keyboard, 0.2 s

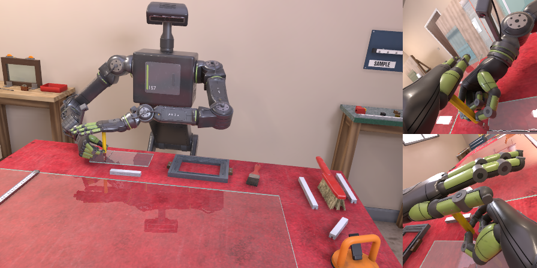R -328 546 1205, 91 39 -12, -12 -3 -99, 3, tips 18 34 106, 18 58 108, 6 45 63, -10 43 56, -22 41 51. L -367 520 1208, -44 89 -14, 84 46 29, 29, tips 55 -104 75, 27 -143 97, 5 -153 102, -18 -145 97, -40 -124 84. Base. Camera 593, 2 35 94, 100 -7 0

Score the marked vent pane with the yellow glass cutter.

R> x3 L> f3 s1
